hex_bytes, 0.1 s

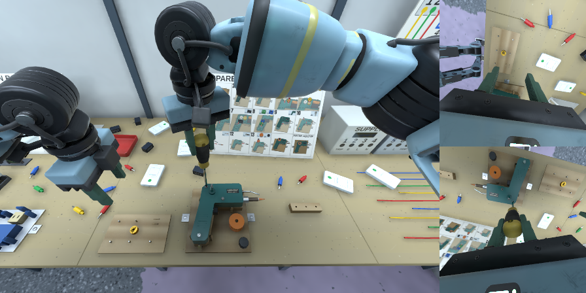R -40 260 261, 1 100 -1, -91 0 -42, 31. L -236 320 196, 0 100 0, 0 0 100, 57. Base. Head 0 45. Camera 498, 0 71 71, 100 0 0

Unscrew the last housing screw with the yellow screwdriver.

8047FB7F3804801682FF28008008008008008007C3800800800800800
